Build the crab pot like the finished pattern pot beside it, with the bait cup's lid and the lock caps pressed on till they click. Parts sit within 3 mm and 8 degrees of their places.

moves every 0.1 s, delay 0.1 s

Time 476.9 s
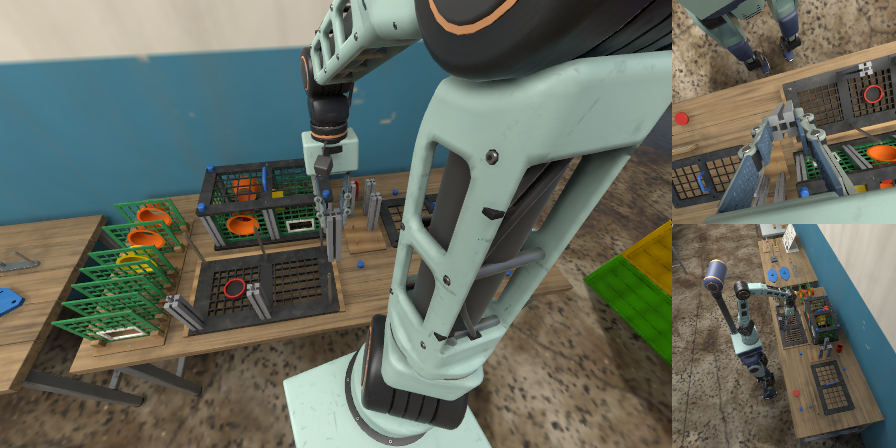C550 R498608343503599484401501486031e520499280 E480550

R495500486
hold
hold
hold
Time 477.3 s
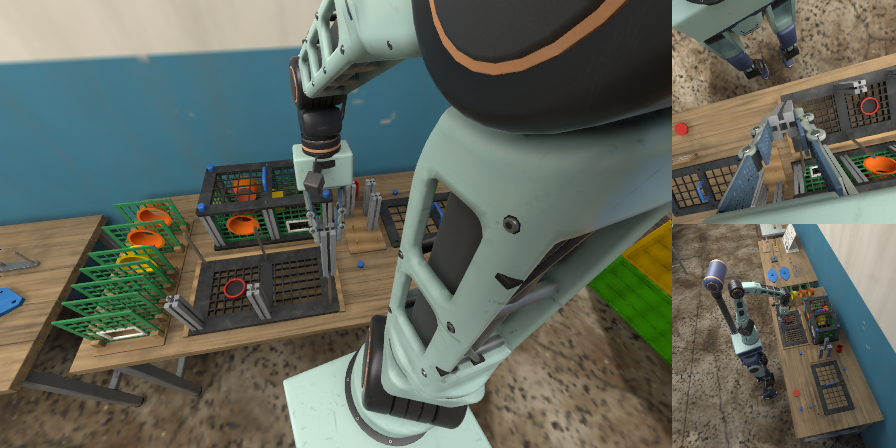C550 R496607335503598483401500486031e518499273 E480550

R500505501
R500511502499500500500
R500514502
R500515501
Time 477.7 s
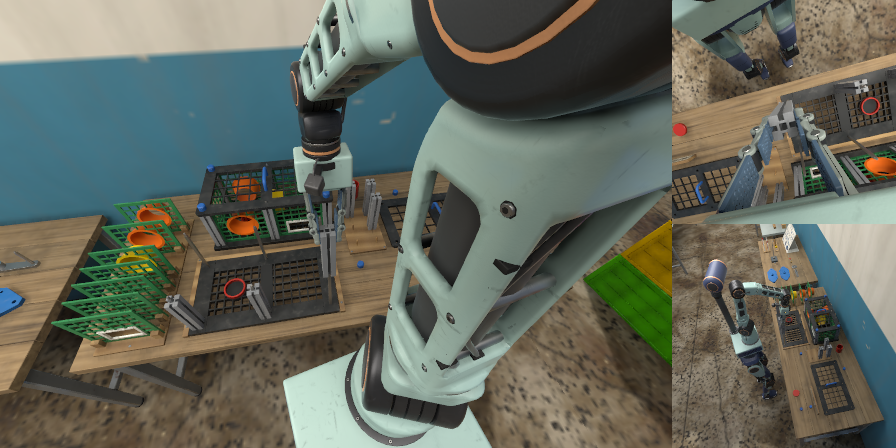C550 R496610336503598482401500486031e519499276 E480550

R500517499
R500520499
R500531500
R500542500
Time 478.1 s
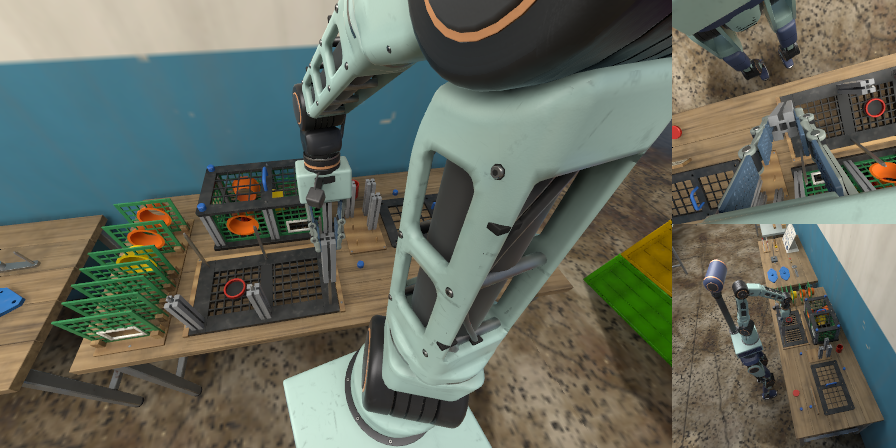C550 R496618336503598482401500486031e520499281 E480550

R500547500501500500500e507509539
R500549500e507512542
R500550500
R500548500
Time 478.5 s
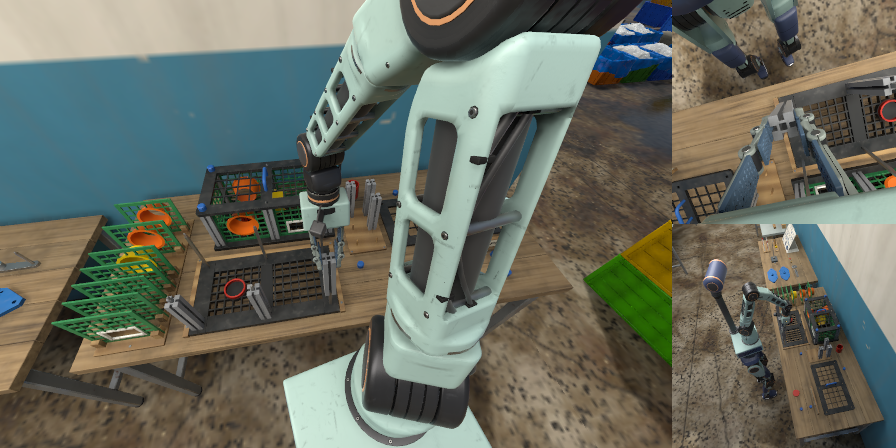C550 R496638336503598482401500486032e523504298 E480550

R500539499
R500530499
R500520500
R500511500
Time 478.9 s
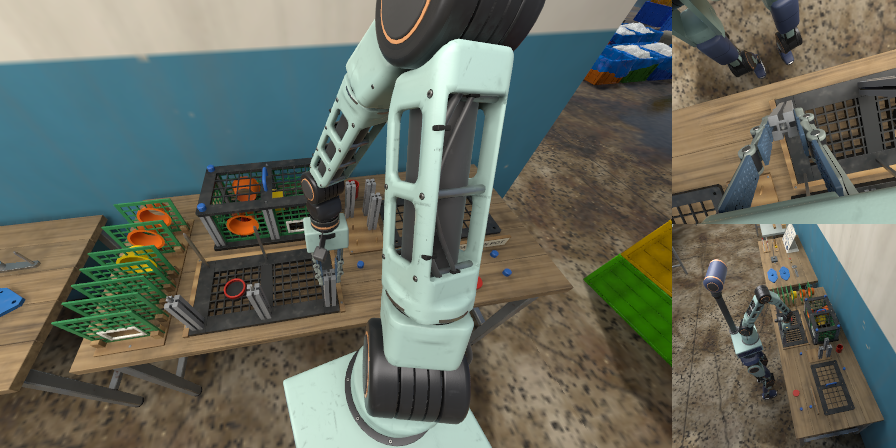C550 R496657335503598482401500486031e522511314 E480550

R500505500
hold
hold
R500500500500500500519
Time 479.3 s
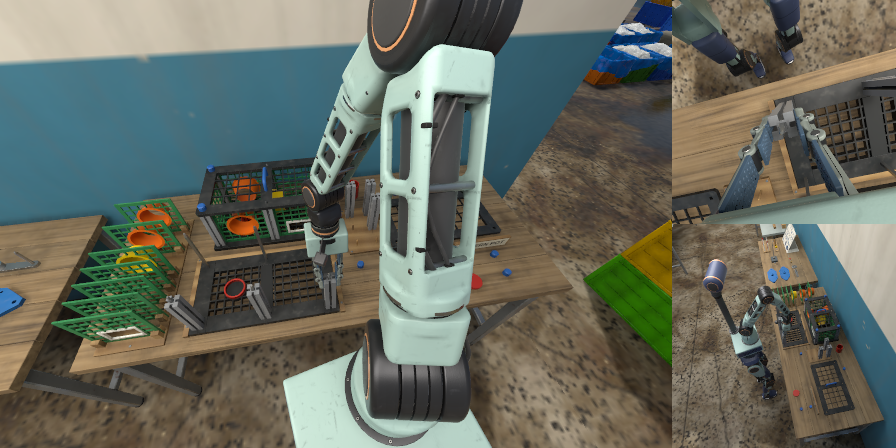C550 R496660335503598483401500486031e521513317 E480550

hold
hold
hold
R500498500
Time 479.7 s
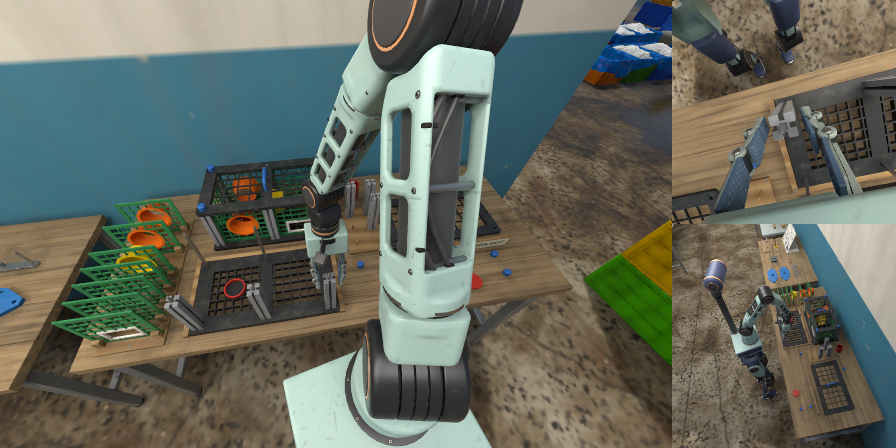C550 R496660335503598483401500486051e521513317 E480550

R500487500
R501475501
R505465509501500500500
R509462519503500500500
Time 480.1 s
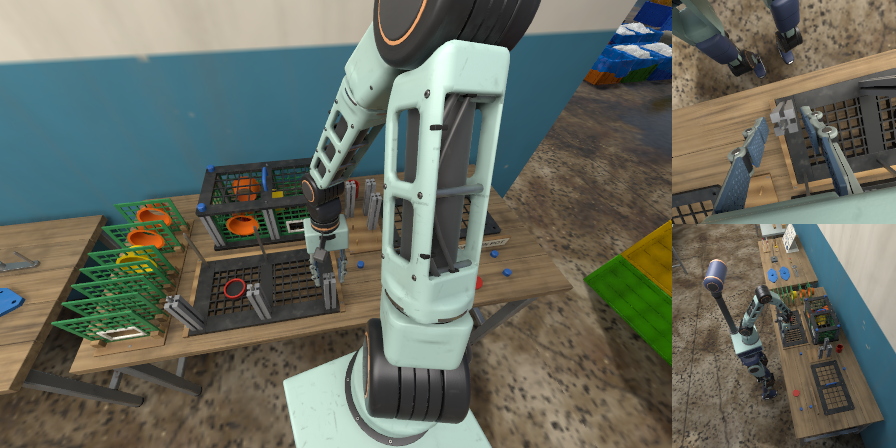C550 R496654335503598483401500486051e522510312 E480550

R517477534504500501500
R523495547505500501500
R528504555506500501500
R527505554507500501500e516512521
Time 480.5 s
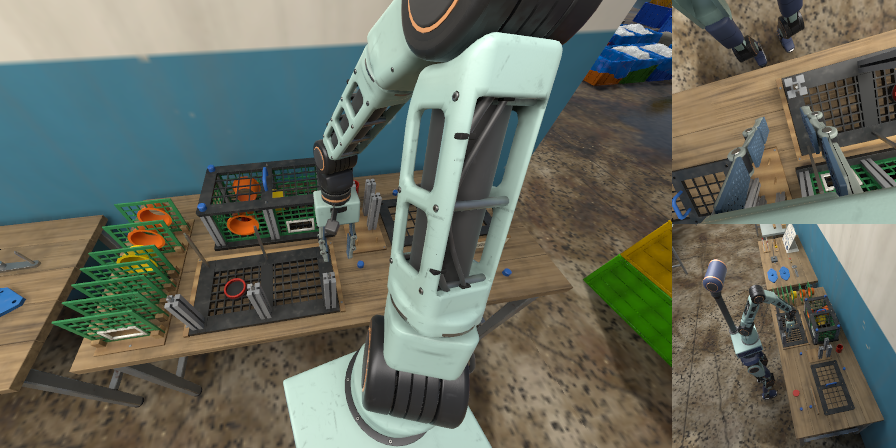C550 R503644350502599489401500486051e526507306 E480550

R527504553507500501500
R527504554507500501500
R527504555508500501500
R527504554508500500500
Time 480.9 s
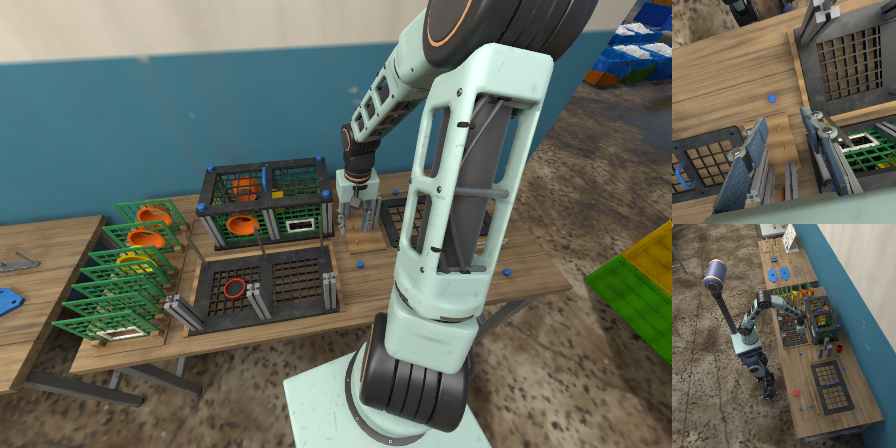C550 R515646373500600498401499486051e533513315 E480550

R527504553508500500500
R526505553508500501500
R526504553508500501500
R525503549507500501500
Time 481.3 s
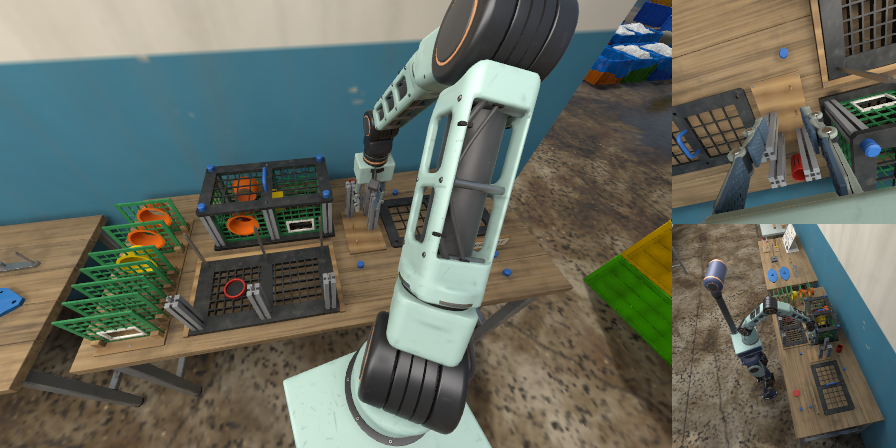C550 R527648396499600509401500486051e540521324 E480550

R519503538506500501500
R513502526505500500500
R506501514
hold
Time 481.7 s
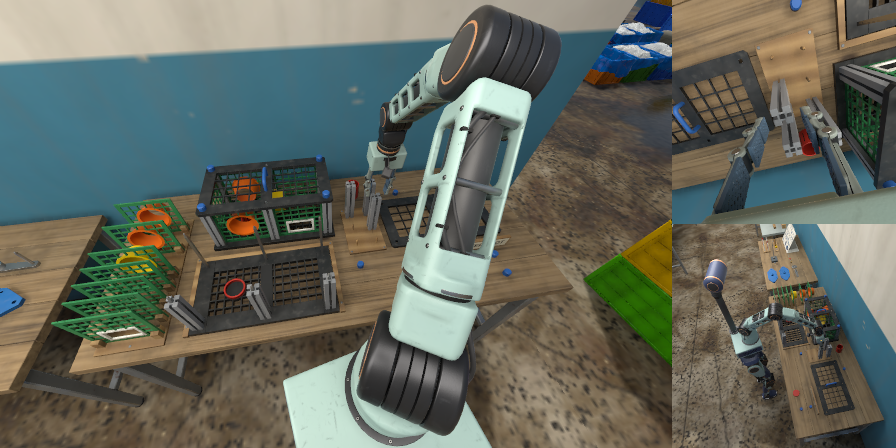C550 R536649413497599516401500486051e545528330 E480550

hold
R499499500
R499501500500500500494
R499509500
